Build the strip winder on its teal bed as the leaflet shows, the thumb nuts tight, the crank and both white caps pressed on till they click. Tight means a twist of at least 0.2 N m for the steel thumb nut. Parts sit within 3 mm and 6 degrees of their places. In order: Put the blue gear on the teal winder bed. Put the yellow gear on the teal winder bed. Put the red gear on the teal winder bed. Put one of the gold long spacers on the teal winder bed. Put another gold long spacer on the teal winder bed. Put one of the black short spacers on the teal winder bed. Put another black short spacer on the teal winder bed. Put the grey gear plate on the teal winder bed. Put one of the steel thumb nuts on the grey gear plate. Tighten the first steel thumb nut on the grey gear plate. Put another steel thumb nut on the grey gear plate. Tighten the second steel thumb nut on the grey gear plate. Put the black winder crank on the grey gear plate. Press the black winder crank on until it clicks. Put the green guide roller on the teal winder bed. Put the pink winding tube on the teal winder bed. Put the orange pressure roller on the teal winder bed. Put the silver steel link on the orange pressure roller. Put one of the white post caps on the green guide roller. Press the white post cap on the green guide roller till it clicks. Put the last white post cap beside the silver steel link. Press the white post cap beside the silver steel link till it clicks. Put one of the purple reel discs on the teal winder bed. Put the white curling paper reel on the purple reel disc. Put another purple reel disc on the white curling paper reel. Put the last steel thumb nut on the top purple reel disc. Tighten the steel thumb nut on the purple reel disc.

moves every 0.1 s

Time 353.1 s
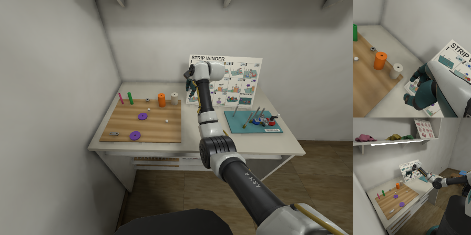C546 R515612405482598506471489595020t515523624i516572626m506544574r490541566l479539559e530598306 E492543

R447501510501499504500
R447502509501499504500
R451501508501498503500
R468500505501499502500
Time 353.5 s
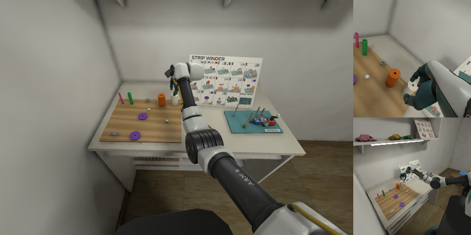C546 R493613410477597506469487594020t515523624i516572626m506544574r490541566l479539559e519590308 E492543

R488499501
hold
hold
hold
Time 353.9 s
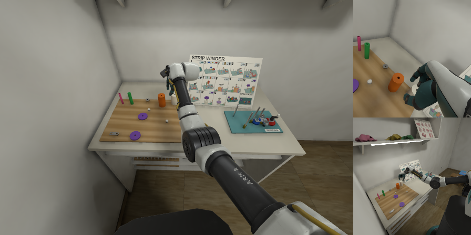C546 R490613410476597507470486594020t515523624i516572626m506544574r490541566l479539559e518589308 E492543

hold
B503503503
B510511511
B520523522
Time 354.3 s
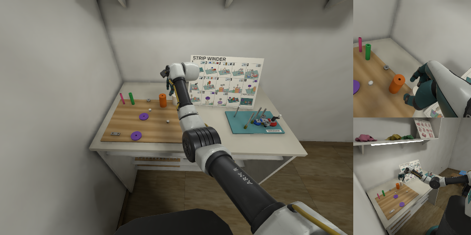C546 R489613411476597507470486594020t515523624i516572626m506544574r490541566l479539559e516589309 E492543

B529533533
B534539539
B535541540
B531536536
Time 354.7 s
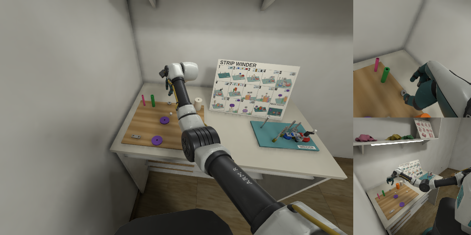C546 R489614410477597506469487594020t515523624i516572626m506544574r490541566l479539559e518589307 E492543

B525529529
B515517517
hold
hold
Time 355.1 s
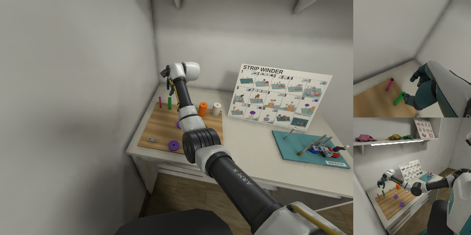C547 R491613409477597506470486594020t515523624i516572626m506544574r490541566l479539559e520590306 E492543

hold
hold
hold
hold
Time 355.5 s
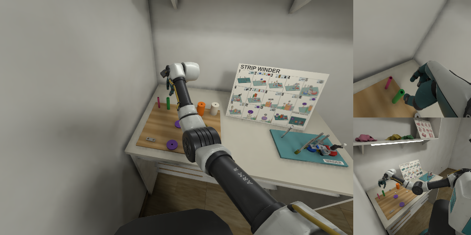C546 R490613410476597507470486594020t515523624i516572626m506544574r490541566l479539559e517589308 E492543

hold
hold
hold
hold
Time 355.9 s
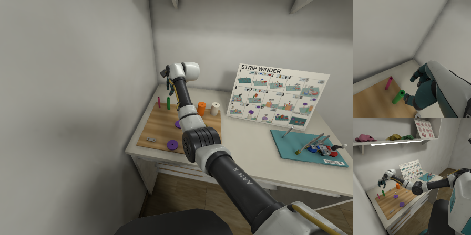C546 R490613410476597507470486594020t515523624i516572626m506544574r490541566l479539559e518590308 E492543

R496513498t500499500
R494526498500499500500t500504500i500495499m500500499r500500499
R495530498t500499500i500499500m500500501r500499500
R498521499t500505499i500495499m500500499r500500499
